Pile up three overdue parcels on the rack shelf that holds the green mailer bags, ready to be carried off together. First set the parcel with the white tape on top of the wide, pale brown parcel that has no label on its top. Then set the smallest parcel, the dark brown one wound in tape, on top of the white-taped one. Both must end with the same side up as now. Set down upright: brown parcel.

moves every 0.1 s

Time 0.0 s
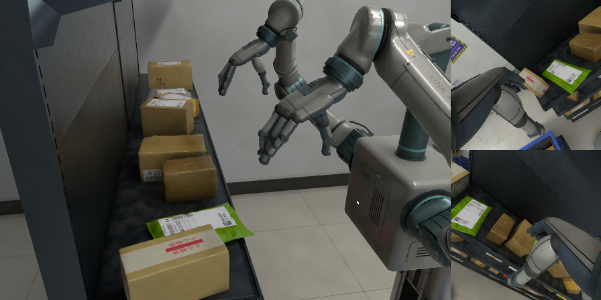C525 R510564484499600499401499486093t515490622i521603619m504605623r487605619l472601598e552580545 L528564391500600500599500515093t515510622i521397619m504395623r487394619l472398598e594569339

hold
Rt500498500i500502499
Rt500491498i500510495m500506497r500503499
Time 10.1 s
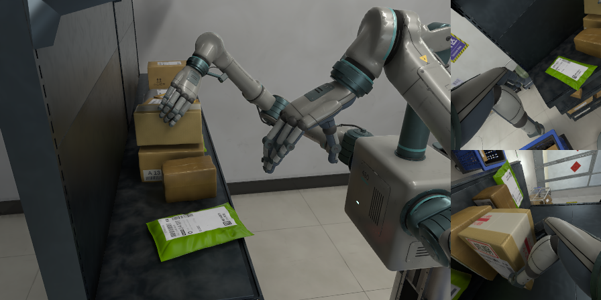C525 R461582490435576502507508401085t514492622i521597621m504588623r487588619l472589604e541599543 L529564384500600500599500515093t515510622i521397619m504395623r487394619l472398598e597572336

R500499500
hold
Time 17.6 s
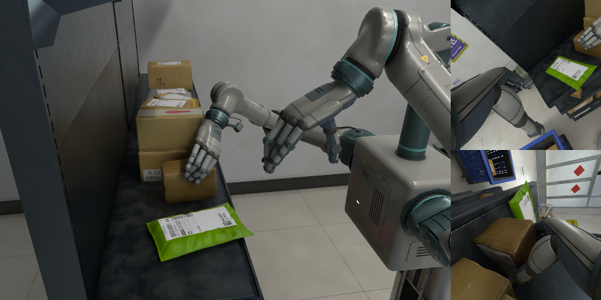C525 R476610461433574490524509403078t514500623i521596621m504590623r488591619l472603597e544613548 L530564384500600500599500515093t515510622i521397619m504395623r487394619l472398598e597572336

R500499500i500496501l500499501
R500493501l500498501
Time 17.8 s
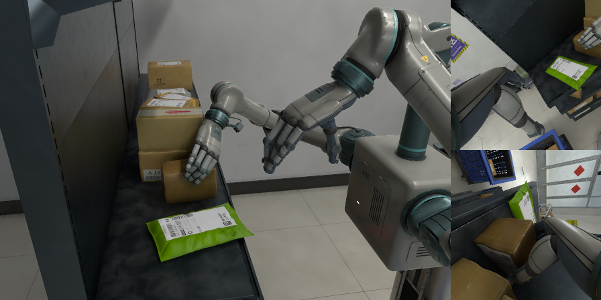C525 R476610461434574490524509403078t514500623i521596621m504590623r488591619l472603597e544613548 L530564384500600500599500515093t515510622i521397619m504395623r487394619l472398598e597572336

R500485501
R501474499
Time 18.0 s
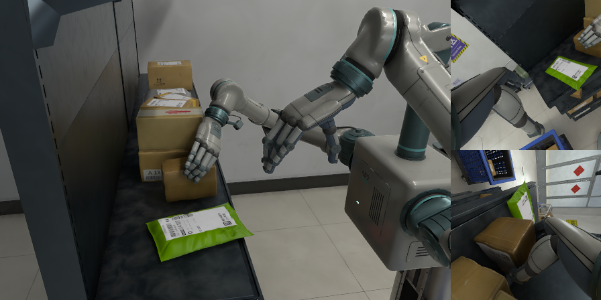C525 R476608462434574490524509403078t516500623i521597621m504590623r488591619l472601598e543612547 L529564384500600500599500515093t515510622i521397619m504395623r487394619l472398598e597572336

R502466498t499522500l500501499
R503455496e490482487
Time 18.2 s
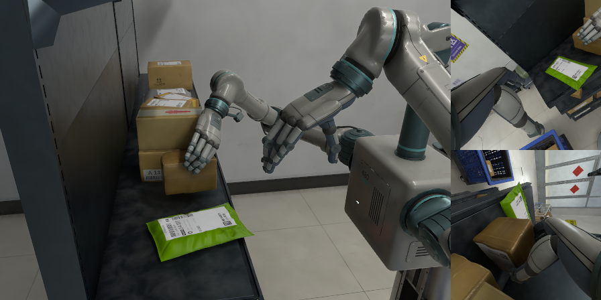C525 R476603461434574490524509403077t517501623i521596621m504590623r488591619l472601598e542608545 L529564384500600500599500515093t515510622i521397619m504395623r487394619l472398598e597572336

R503449496t498522499m500486499l500502499e488477482
R503445496
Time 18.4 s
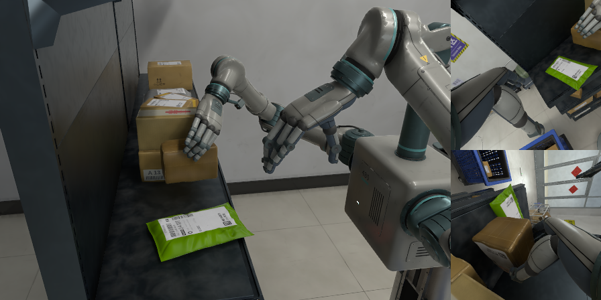C525 R477590460434574490524508403077t516501623i521595621m504591623r488591619l472603597e539604542 L530564384500600500599500515093t515510622i521397619m504395623r487394619l472398598e597572336

R503445497500501500500
R501446501t497521499
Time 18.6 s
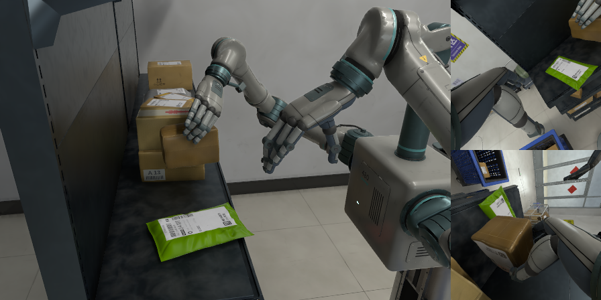C525 R477581460434574490524508403076t516502623i521595621m504591623r488591619l472603597e537596537 L529564384500600500599500515093t515510622i521397619m504395623r487394619l472398598e597572336

R499447507500502501500
R494450517500503501500t496520499l500499501
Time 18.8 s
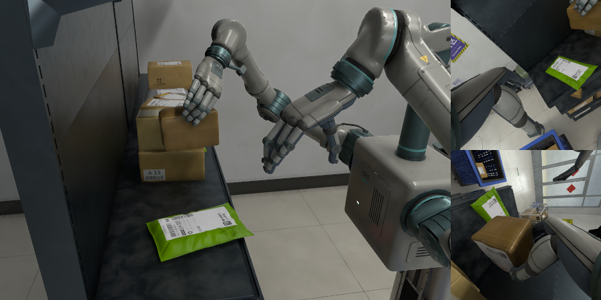C525 R477570460434574490523508403076t516502623i521595621m504591623r488591619l472603597e537589533 L530564384500600500599500515093t515510622i521397619m504395623r487394619l472398598e597572336

R489458528500505501500
R484472539500506500500
